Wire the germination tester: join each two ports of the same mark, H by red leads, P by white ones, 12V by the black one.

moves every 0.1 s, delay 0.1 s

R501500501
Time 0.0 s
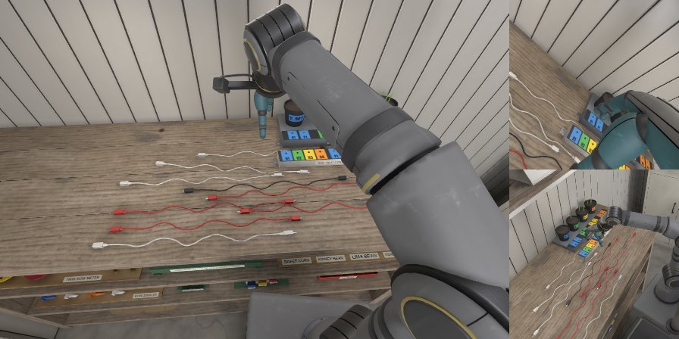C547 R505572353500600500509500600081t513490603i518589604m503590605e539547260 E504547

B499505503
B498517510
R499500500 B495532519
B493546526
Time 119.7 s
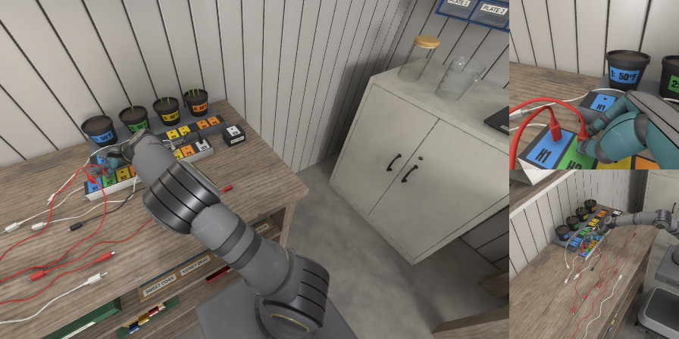C548 R388630364442573465450501586001t513528605i514546606m506538552e472570299 E470549

hold
R500500501t502521492i504479491
R500499501t501500500i500499500
Rt500499500i500501500
R501499501t500499500i500501500
R501498501t500499500i500502500
R502497501t500499500i499503500
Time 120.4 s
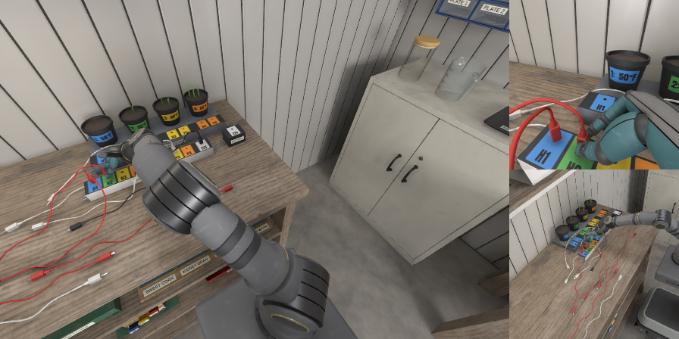C549 R388630364442574465450501586005t513525605i513547606m506538552e473570298 E470549

R505492502t500494499i499511498m500499504e500498497
R508487504t500492499i499516497m500498506
R508482504t500494499i499512497m500499507
R509479502t500499500i500505500
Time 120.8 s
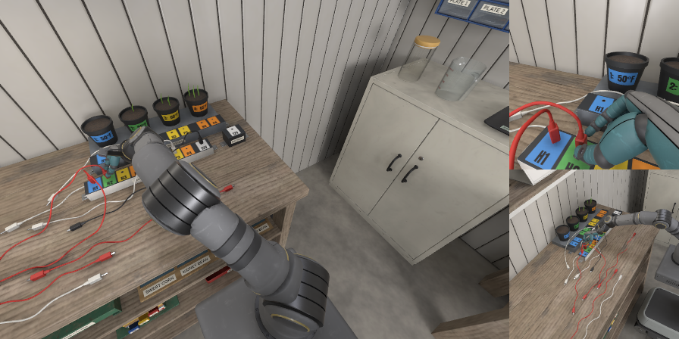C549 R389628364442574465450501586012t513521605i513553605m506537555e473569298 E470549

R518472500501500499500t500502500i500499501m500501504
R532467497502500497500t500503500
R549467494506500491500
R562473491510500484500m499500501
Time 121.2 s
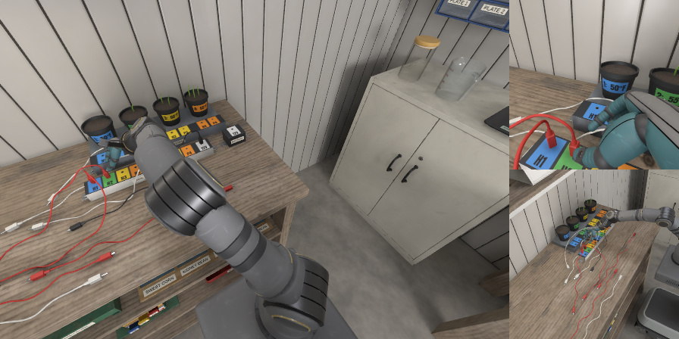C549 R394621364442574466450500586015t513520605i513558605m506537561e477565296 E470549

R569482490513499478500
R573490489515499474500
R574495489517499472500m500500501e541476469
R572497490517499472500
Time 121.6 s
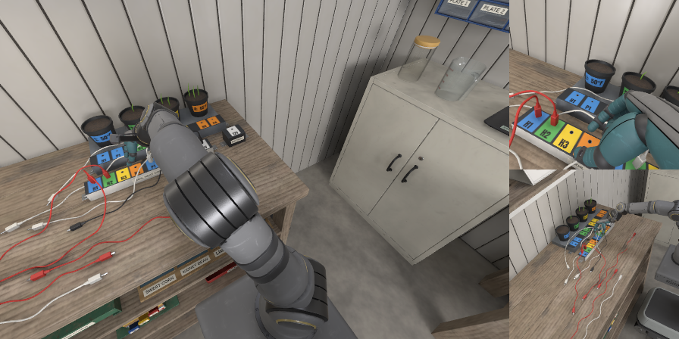C549 R414614362458588476449500586014t513521605i513558605m505537562e488555287 E470549

R560499492514499477500
R546499494510500482500
R535500496508500486500
R529501496507500487500
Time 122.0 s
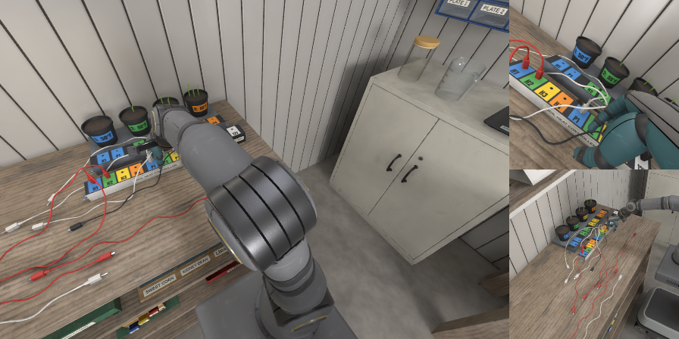C548 R434614359482598491449499586014t513521605i513558605m505537562e501549280 E470549

R527502497506499488500
R534504495508499486500
R547507493511499481500
R560513490515499477500
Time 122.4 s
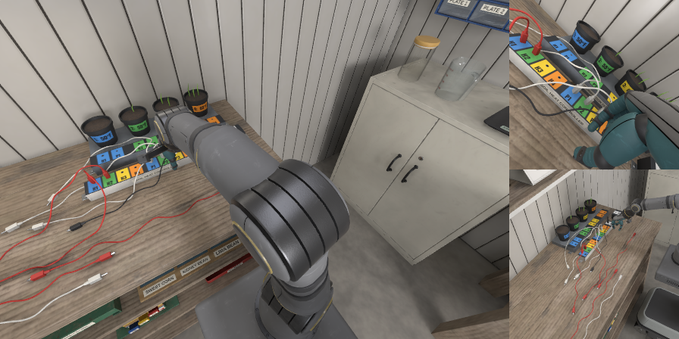C549 R444615358496600498448500586014t513521605i513558605m505537562e506548276 E470549

R566522489517500474500
R563531490517500474500
R554536492517500474500
R540534494514500477500
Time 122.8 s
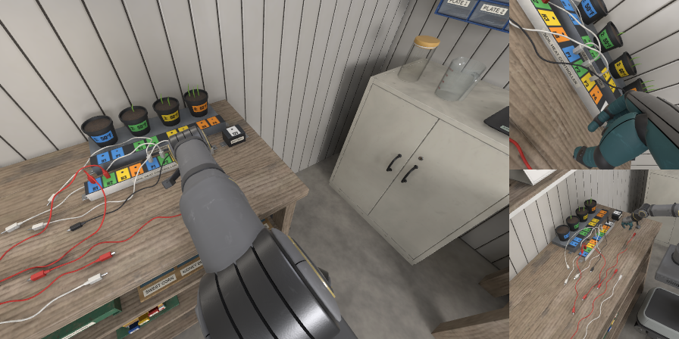C548 R463620355521597514448499585014t513521605i513558605m505537562e500552259 E470549

R526527497510500483500
R514518499506500489500
hold
hold
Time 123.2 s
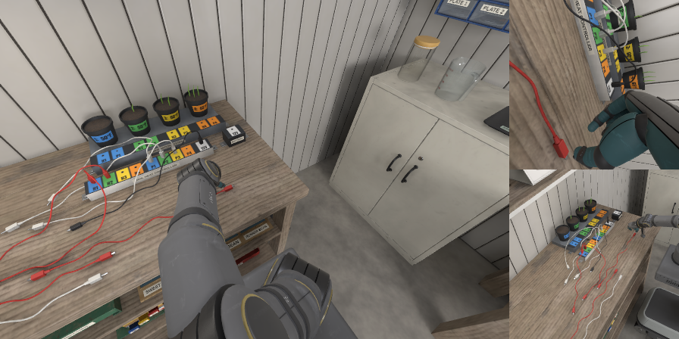C548 R474629353541588526447499585014t513521605i513558605m505537562e493558251 E470549

hold
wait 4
R500501501
hold
hold
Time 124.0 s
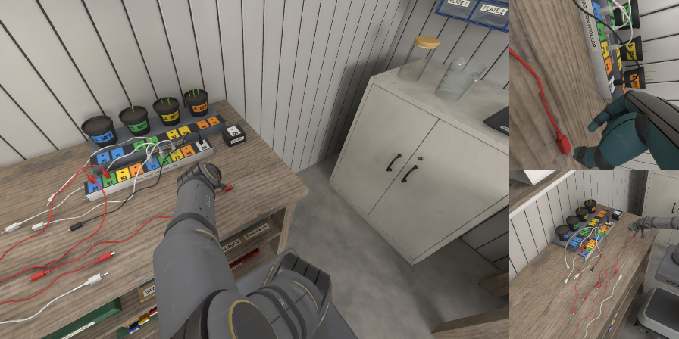C548 R475631353542586527447499585014t513521605i513558605m505537562e491558250 E470549

R500500501
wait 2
R502506502504500493500
R504513503508500486500
R506519504512500480500
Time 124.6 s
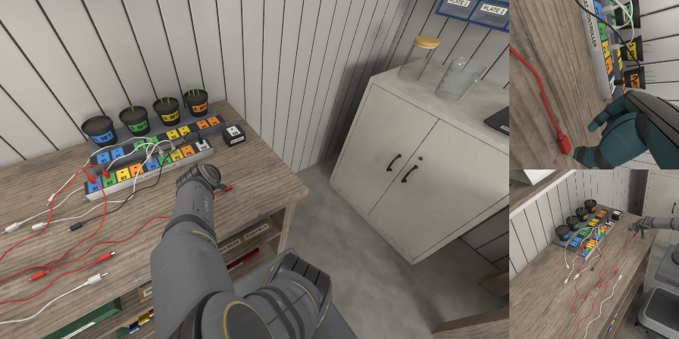C549 R475631353545585529447499585014t513521605i513558605m505537562e490559250 E470549

R507521504512501479500
R506521504509501484500
R505520503
R503516502
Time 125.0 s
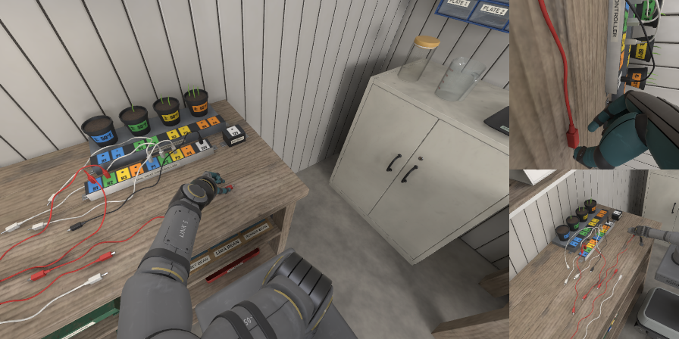C548 R477637355561570537448500585014t513521605i513558605m505537562e478571245 E470549

R501511501
R500506501
hold
hold
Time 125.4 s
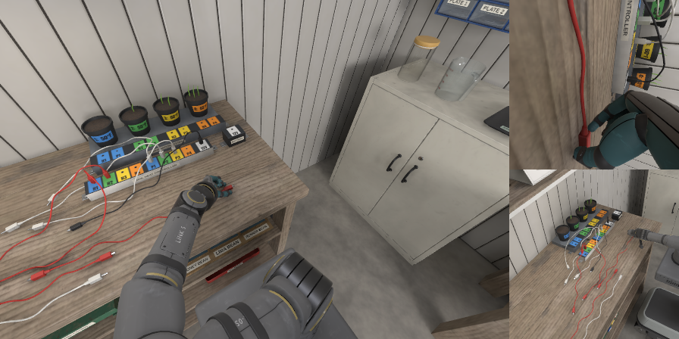C548 R477640355563568538448500585014t513521605i513558605m505537562e474575245 E470549

hold
Rt500503500i500498500
Rt500505500i500496500
Rt500505500
Rt500505500i500496500
Rt500505500i500496500
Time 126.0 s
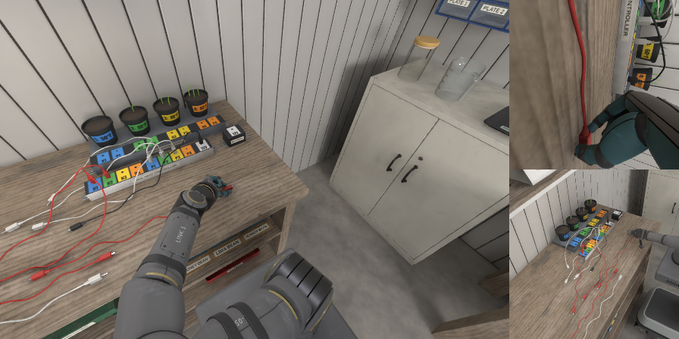C548 R477641355562568538448500585009t513525605i513555605m505537562e474575245 E470549

Rt500505500i500496500
Rt500505500i500495500
Rt500505500i501495500
Rt501504498i501496498
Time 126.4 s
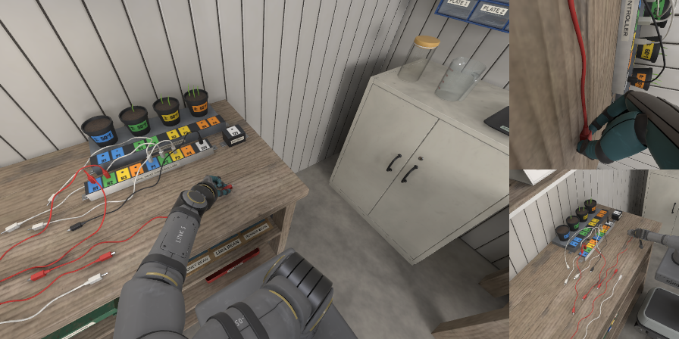C548 R477641355562568538448500585002t513529605i513552606m505537563e474575245 E470549

Rt501512495i502489495m500500497
Rt502519492i503482492
Rt502519492
Ri503482493m500500497
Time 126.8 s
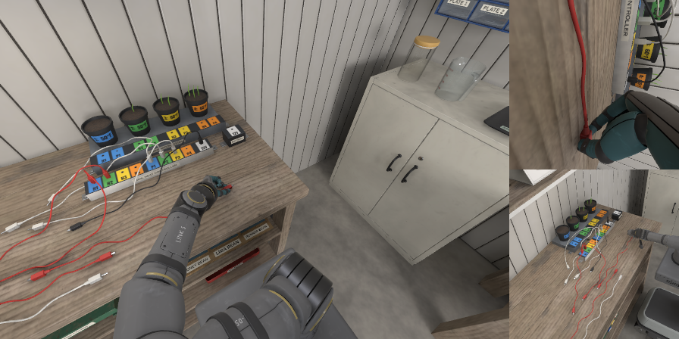C548 R477641355562568538448500585000t513531604i513550605m505537561e474575245 E470549

Re503496502
Rm500500497e505491504
Rm500500497e507487507
Re508485508
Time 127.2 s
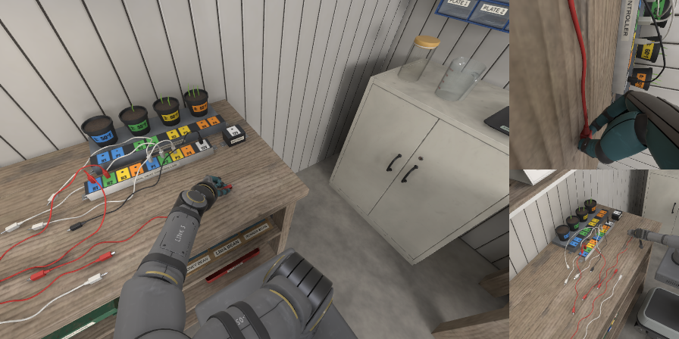C548 R477640355562568538448500585000t513531604i513550605m505537558e475574245 E470549

Re509485509
R501497501m500500498e510485508
R501491501e512485505
R497481500499500503500e521479505
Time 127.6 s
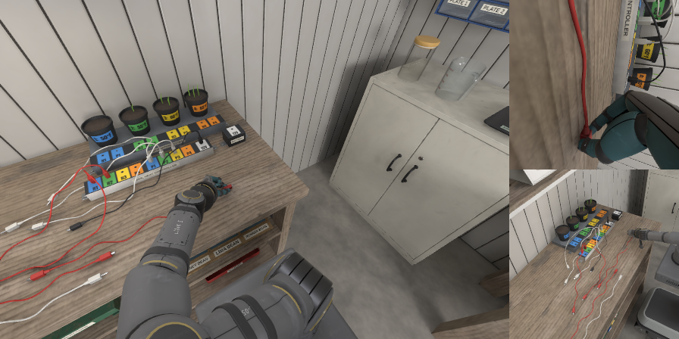C548 R477640355562568538448501585000t513531604i513550605m505537555e477569248 E470549

R491468498495500508500i503482492m500501498e537469508
R480458495491500515500e551461513
R467453491487500520500e557461519
R454452488485500524500e553467524
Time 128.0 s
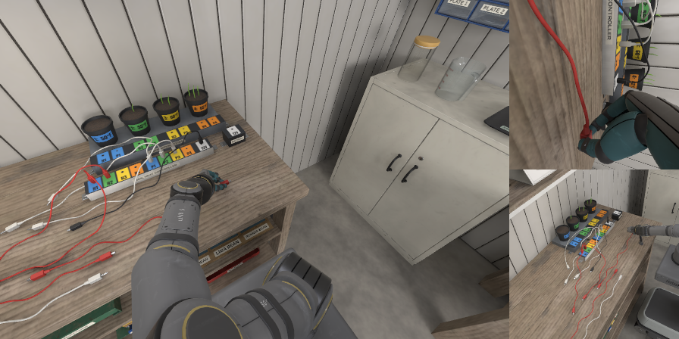C548 R475632354557574535448500585000t513531604i513550605m505538553e487561250 E470549

R444453487484501526500e542475528
R439457489483501527500
R436464492483500527500
R441474495484500525500
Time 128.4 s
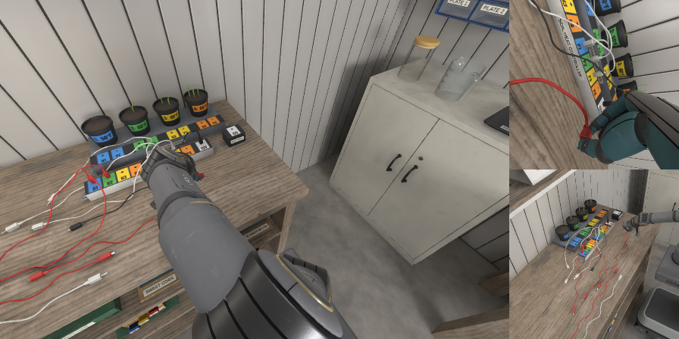C548 R458618350535591522448499586000t513531604i513550605m505538553e502552258 E470549

R451484499487500520500
R462492501490500516500
R469496503492500513500e510495537
R471497503493500513500e506497531
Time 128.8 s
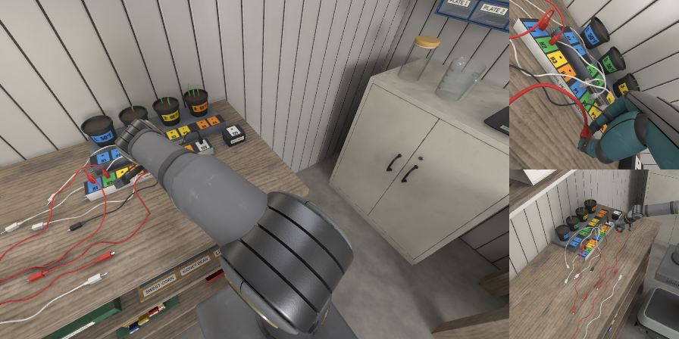C549 R440612348512599507449500586000t513531604i513550605m505538553e505548270 E470549

R468497505492500514500e492501518
R462498509490500517500
R455500513488500520500
R448502521486500523500
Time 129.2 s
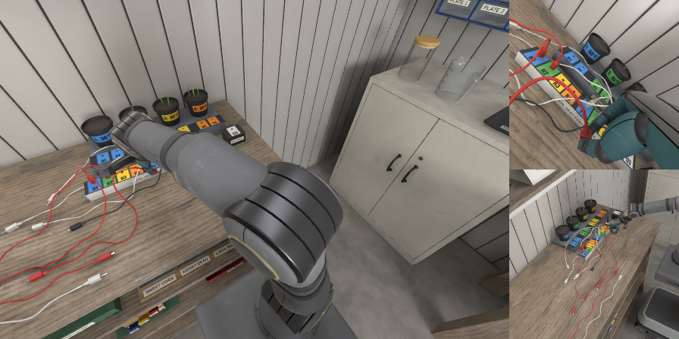C549 R430611349498600499449500586000t513531604i513550605m505538553e504548277 E470549

R444503528485501525500
R444503535484501527500
R446505539483501528500
R454509539483500528500
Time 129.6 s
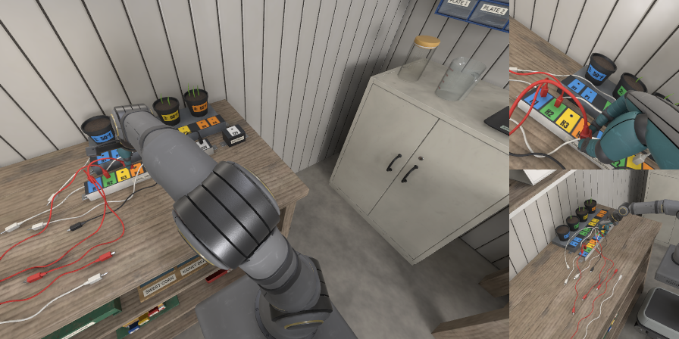C548 R412611355473595484449500586000t513531604i513550605m505538553e490553283 E470549

R464515536484500527500
R477522528488501522500
R487528519492501516500
R494527510495501510500
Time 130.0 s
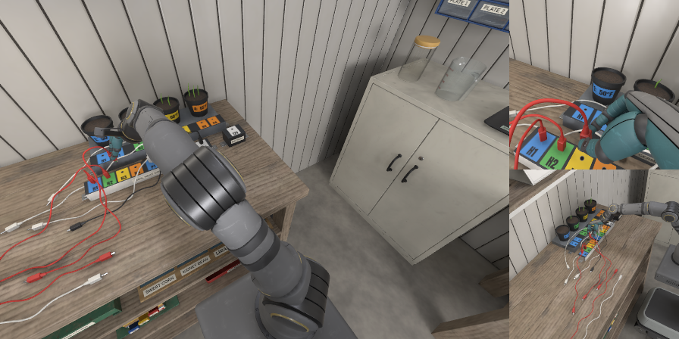C549 R399614366449580469449501586000t513531604i513550605m505538553e482561297 E470549

R498522504
R500513502
hold
hold
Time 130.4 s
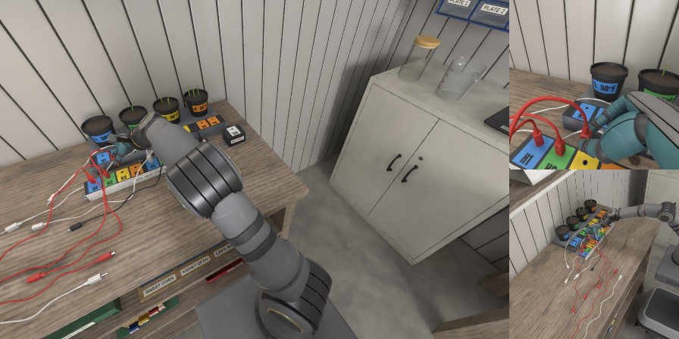C549 R397621368442574466450500586000t513531604i513550605m505538553e481564301 E470549

hold
hold
R500509499501500499500e495502498
R500516498501500498500
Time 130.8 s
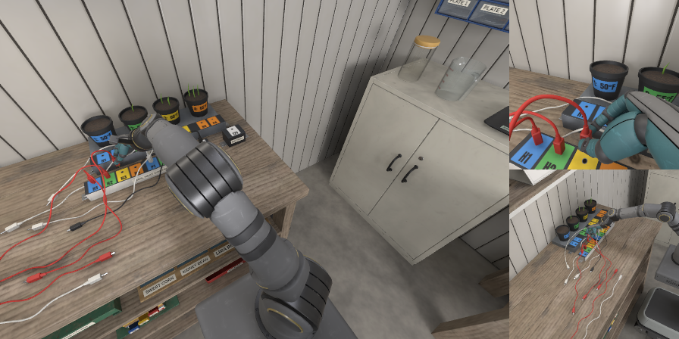C549 R397622368442574466450500587000t513531604i513550605m505538553e481564302 E470549

R500518498
R501514499
R501511500
R501509500
